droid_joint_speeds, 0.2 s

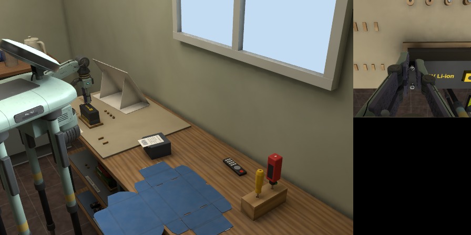R joints -92 107 73 101 -111 -103 3, 593 292 124, 0 0 -100, -29 -96 0, 10. Torso joints 562. Base. Camera -576 -1372 980, 69 57 -45, 62 -78 -3

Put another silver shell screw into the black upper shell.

[0.00, 0.00, 0.00, 0.00, 0.00, 0.00, 0.00, 0.81, 0.000, 0.000, 0.000, 0.00]
